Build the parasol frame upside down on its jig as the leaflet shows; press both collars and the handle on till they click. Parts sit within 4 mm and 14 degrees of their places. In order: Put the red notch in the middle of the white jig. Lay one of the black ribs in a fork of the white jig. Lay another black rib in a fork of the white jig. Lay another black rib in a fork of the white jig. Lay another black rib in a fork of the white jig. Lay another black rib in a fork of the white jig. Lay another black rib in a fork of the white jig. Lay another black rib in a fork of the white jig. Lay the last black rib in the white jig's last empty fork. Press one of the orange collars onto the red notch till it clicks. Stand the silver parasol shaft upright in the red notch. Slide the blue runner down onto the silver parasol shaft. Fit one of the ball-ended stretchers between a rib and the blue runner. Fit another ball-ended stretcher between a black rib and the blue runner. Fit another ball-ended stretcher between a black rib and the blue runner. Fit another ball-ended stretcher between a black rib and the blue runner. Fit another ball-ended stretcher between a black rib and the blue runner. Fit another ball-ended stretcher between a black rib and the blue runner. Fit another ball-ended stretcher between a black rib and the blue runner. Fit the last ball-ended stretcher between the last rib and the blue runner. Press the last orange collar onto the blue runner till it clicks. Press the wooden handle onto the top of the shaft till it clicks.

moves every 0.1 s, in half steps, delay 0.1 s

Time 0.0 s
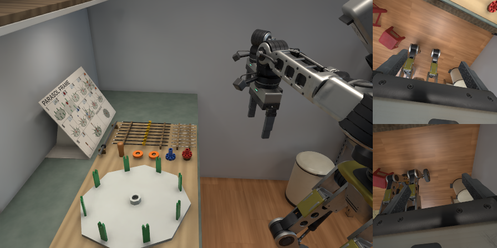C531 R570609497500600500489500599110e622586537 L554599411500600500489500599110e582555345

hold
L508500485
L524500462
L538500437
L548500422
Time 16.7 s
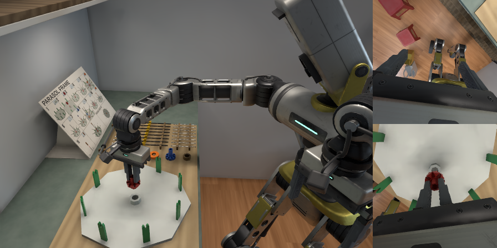C531 R460647400500600500408500540016e496595462 L563599328500600500456500590110e609565277

hold
hold
R500520502
R500538502
R500544502
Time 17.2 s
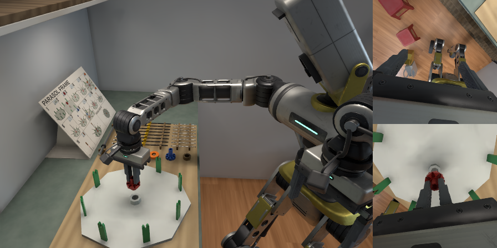C531 R460649401500600500408500540016e497596463 L563599328500600500456500590110e609565277

R502540500
R502534500
R500528500
R500526500
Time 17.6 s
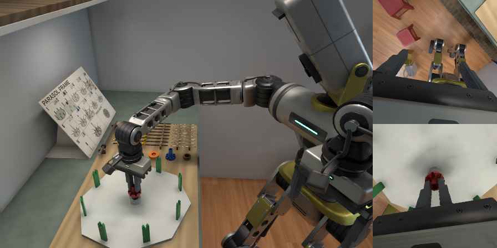C531 R460658401500600500408500540016e497600462 L563599328500600500456500590110e609565277

R500524502
R500516502
hold
hold
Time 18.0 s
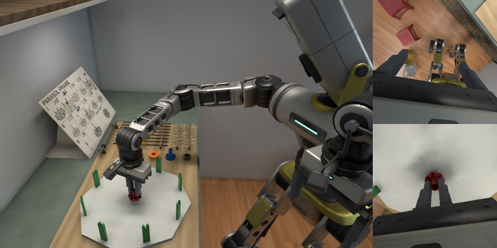C531 R460662401500600500408500540016e498602462 L563599328500600500456500590110e609565277

hold
R500502502500500500516
hold
hold
hold
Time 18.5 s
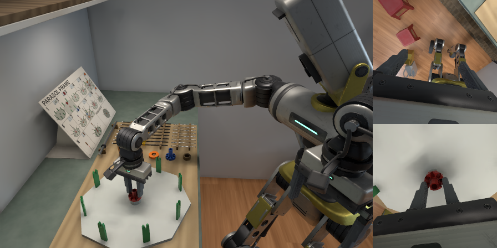C531 R460663401500600500408500540032e498602463 L563599328500600500456500590110e609565277

R500484498
R500460498
R501434506500496500500
R503414520500486500500e496460519
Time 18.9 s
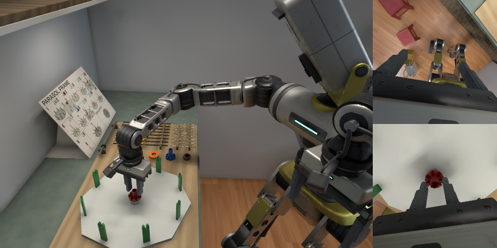C531 R460659401500600500408500540032e497601463 L562599328500600500456500590110e609565277

R506420544500470500500e503458540
R510450573502448498500
R512480593502436498500
R513494599500432500500
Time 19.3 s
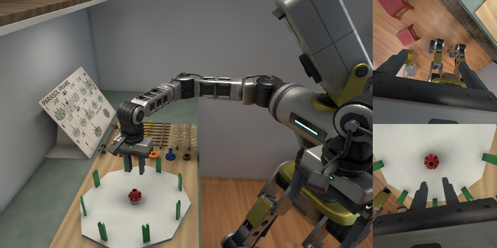C531 R461644410500600500402500518032e499593471 L563599328500600500456500590110e609565277

R513500599500430500500
R513502599500430498500
R513502599500430498500
R513502599500430500500
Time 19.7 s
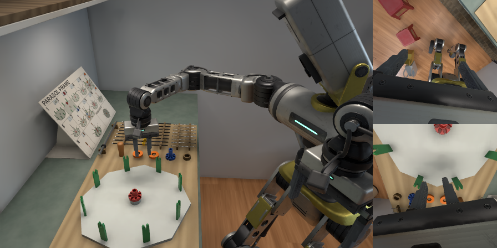C531 R464643432500600500405500468032e507592489 L563599328500600500456500590110e610565277

R513504597502430500500
R513506597502430500500
R511508595500432500488
R510512589500434500500
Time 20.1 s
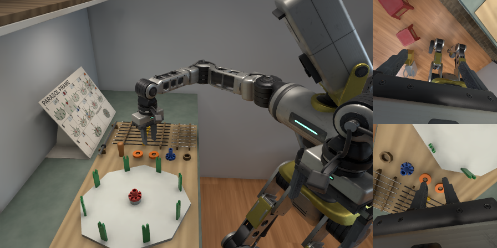C531 R467644453500600500434500425032e519590503 L563599328500600500456500590110e610565277

R508516578500442500500
R506518562500454500500
R505522554500460500500
R505532556502460500500
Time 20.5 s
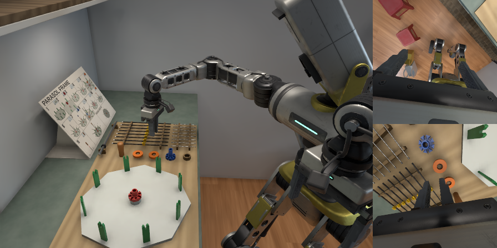C531 R469647470500600500470500404020e528588510 L563599328500600500456500590110e609565277

R505548550502464500500
R505566536500474500500
R503568520500486500500
R501558508500494500500
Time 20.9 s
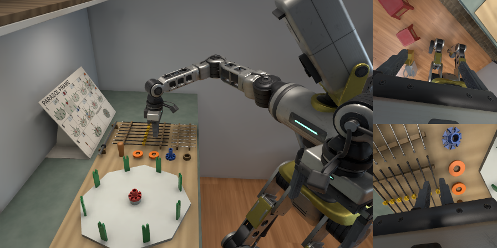C531 R470657480500600500496500400020e532588513 L563599328500600500456500590110e609565277

R500538500
R500516500
hold
hold
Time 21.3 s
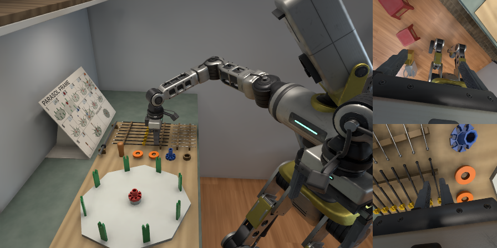C531 R470666481500600500498500400020e531589512 L563599328500600500456500590110e609565277

R500514498
R500528498
R500532498
R500524500
